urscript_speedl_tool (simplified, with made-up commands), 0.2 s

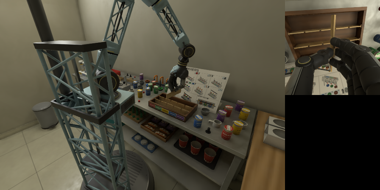R 228 398 860, -14 98 12, -64 -18 75, 0, tips 0 -9 175, 30 3 176, 0 13 179, -30 2 175. Base. Camera 1367, -1 46 89, 100 3 0

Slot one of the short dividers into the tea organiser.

speedl(in_tool([0.008, -0.227, -0.007, -0.02, 0.08, -0.41]), a=5)
rq_move(255)
set_thumb([0.000, 0.000, 0.000])
set_index([0.000, 0.000, 0.000])
set_middle([0.000, 0.000, 0.000])
set_ring([0.000, 0.000, 0.000])
set_base([0.000, 0.000, 0.00])
